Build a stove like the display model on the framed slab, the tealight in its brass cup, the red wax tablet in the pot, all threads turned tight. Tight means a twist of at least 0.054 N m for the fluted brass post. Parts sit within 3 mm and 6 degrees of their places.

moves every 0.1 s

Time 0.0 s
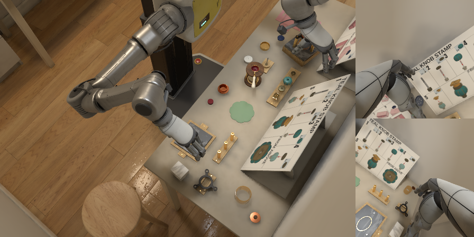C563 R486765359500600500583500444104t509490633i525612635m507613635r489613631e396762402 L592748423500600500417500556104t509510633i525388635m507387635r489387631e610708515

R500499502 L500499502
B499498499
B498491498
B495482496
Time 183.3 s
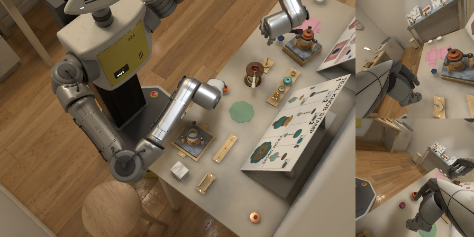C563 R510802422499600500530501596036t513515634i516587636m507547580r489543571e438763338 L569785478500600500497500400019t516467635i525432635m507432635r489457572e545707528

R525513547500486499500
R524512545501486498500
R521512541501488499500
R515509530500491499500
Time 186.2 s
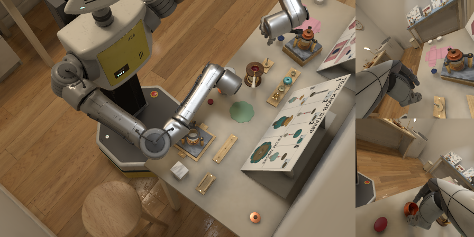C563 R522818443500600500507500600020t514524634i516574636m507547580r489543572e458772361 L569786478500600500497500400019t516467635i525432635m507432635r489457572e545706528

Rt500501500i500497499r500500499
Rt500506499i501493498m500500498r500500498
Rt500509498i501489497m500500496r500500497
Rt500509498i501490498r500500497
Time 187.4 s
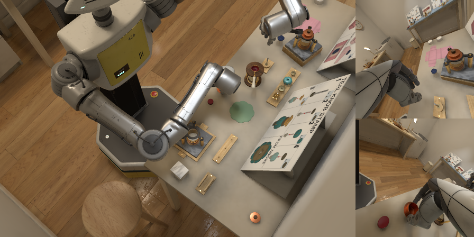C563 R520812439500600500506500600018t514525634i516573635m507547570r489545562e457770358 L570786478500600500497500400019t516467635i525432635m507432635r489457572e545706528

R478474462500493500500t500509498m500501498e481486472
R475477457500492500500t500509498m500501498r500502499e478488471
R473479455500492501500t500509498m500501499e475491471
R473480454500492501500t500509498e475490473
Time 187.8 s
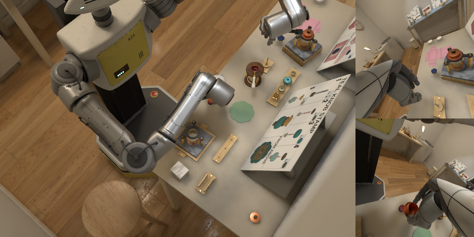C563 R511804424501600500496500600019t514525634i516573635m507548568r489547560e447764346 L569786478500600500497500400019t516467635i525432635m507432635r489457572e545706528

R473480454500492501500t499509498
R473480454500492501500t499509498
R473482453500492501500t499509498
R473486453500491502500t499509498
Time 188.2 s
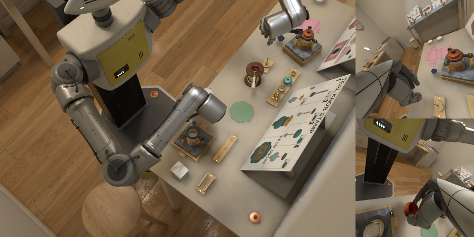C563 R499795402502600501483500599019t514525634i516573635m507548568r489547560e434761335 L569785478500600500497500400019t516467635i525432635m507432635r489457572e545706528

R473493455499492502500t499509498
R475499459499493501500t499509498
R481501469500494501500t499509498e482498490
R488501480500496501500t499509498
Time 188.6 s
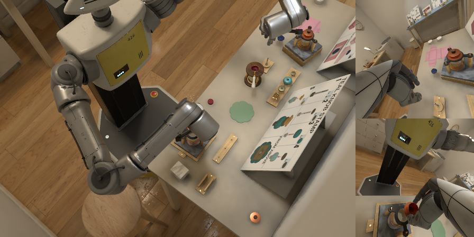C563 R490794387501600501474499597019t514525634i516573635m507548568r489547560e423760329 L569785478500600500497500400019t516467635i525432635m507432635r489457572e545706528

R494501490t499509498
Rt499509498
Rt499509498
Rt498509498
Rt498509498
Rt498509498i502490498
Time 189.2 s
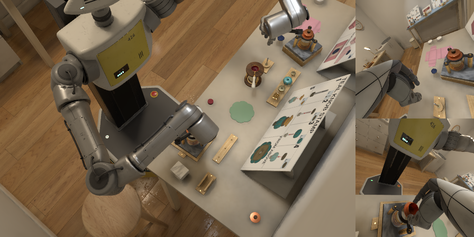C563 R489795386500600501473500596019t514525634i516573635m507548568r489547560e422760328 L569786478500600500497500400019t516467635i525432635m507432635r489457572e545706528

Rt498509498
Rt498509498
Rt498509498i501491498
R499502500t498509498
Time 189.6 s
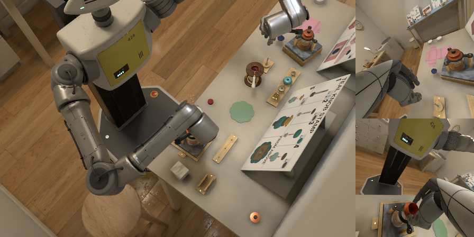C563 R489795386500600500473500596019t514525634i517573635m507548568r489547560e422760328 L569786478500600500497500400019t516467635i525432635m507432635r489457572e545706528

R499507500t498509498
R499511500t498509498
R498512500t498509498
R498509500t498509498
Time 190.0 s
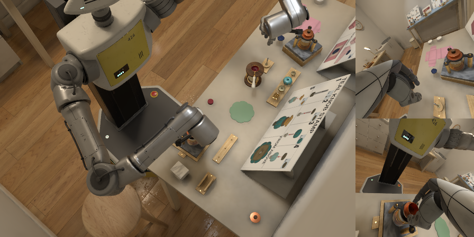C563 R490799386500600501473500596019t514525634i517573635m507548568r489547560e422762328 L569786478500600500497500400019t516467635i525432635m507432635r489457572e545706528

R499506500t498509498
Rt498509498
Rt498509498
R498499500t498509498
Rt498509498
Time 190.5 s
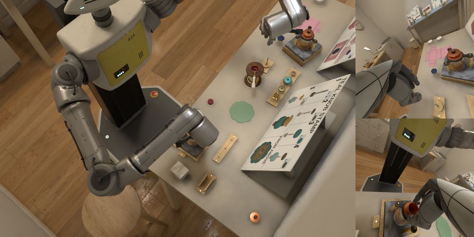C563 R490801386500600500473500596019t514525634i517573635m507548568r489547560e421764328 L569786478500600500497500400019t516467635i525432635m507432635r489457572e545706528

Rt498507499i501493499
Rt499502500i500498500
R499498500t500499500i500501500
hold
Rt500499500
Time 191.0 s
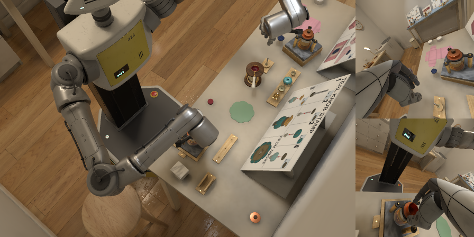C563 R490801386500600500473500596021t514524634i517574636m507548568r489547560e421763328 L569786478500600500497500400019t516467635i525432635m507432635r489457572e545706528

Ri500501500
Rt499497500i500503500
Rt499495500i500507500m500499504r500499503
Rt499496500m500499506r500497506
Rt500499500m500500506r500497507
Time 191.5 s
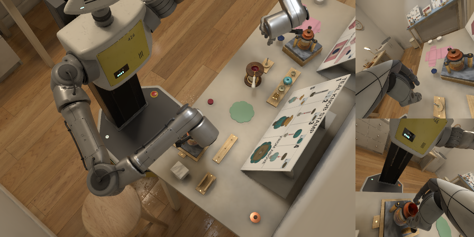C563 R490801386500600500473500596027t514520634i516579636m507548570r489546562e421763328 L569786478500600500497500400019t516467635i525432635m507432635r489457572e545706528

R498498500t501503500i500499500m500500507r500498507
R498493500m500500506
R499486502500499500500m500499505r500500503
R502481509500498500500
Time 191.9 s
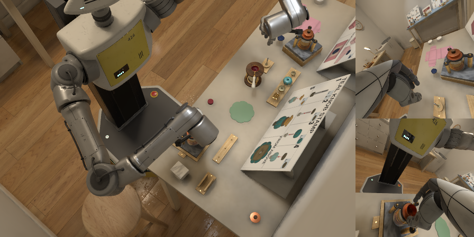C563 R489799386500600500473500596025t514522634i517580636m507547578r489543570e422762328 L569786478500600500497500400019t516467635i525432635m507432635r489457572e545706528

R507481517499497500500r500500501
R512491529499494500500
R515504539500492500500
R517515544501491500500e536506525
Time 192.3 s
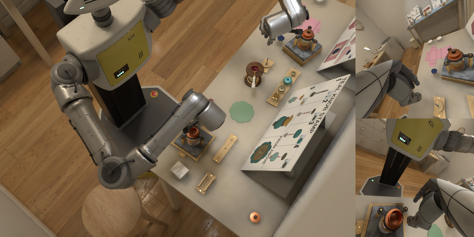C563 R494794395500600500466500594025t514522634i517579636m507547580r489543571e433760334 L569785478500600500497500400019t516467635i525432635m507432635r489457572e545706528

R518522545500491500500e535510528
R518524544500492499500e534514531
R517524544500492499500e532515533
R516522542500492499500e530512534
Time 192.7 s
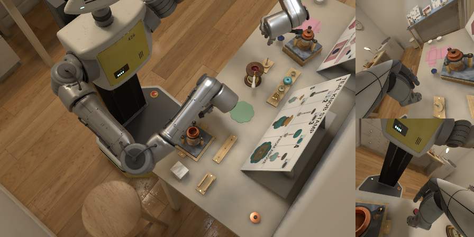C563 R503804416499600500454500589025t514522634i517579636m507547580r489543571e448765347 L569786478500600500497500400019t516467635i525432635m507432635r489457572e545706528

R514520538500492499500e527510533
R510515528501494499500e519507525
R506509517e511506516
R502503507500499499500
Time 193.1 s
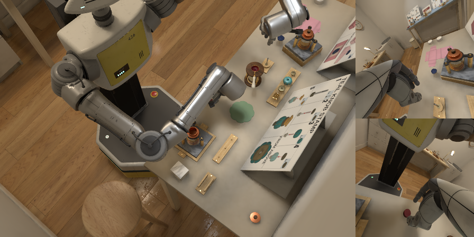C563 R508811428499600500446499584025t514522634i517579636m507547580r489543571e456768357 L570786478500600500497500400019t516467635i525432635m507432635r489457572e545706528

hold
hold
hold
hold
R498503500
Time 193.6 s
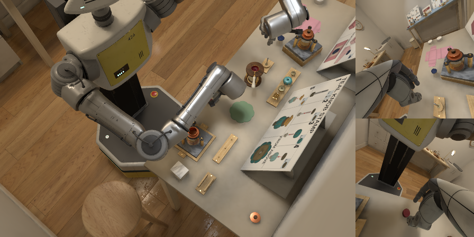C563 R508811429500600500446500584025t514522634i517579636m507547580r489543571e457768358 L569786478500600500497500400019t516467635i525432635m507432635r489457572e545706528

R498507501
R498513501
R499517500
R499517500
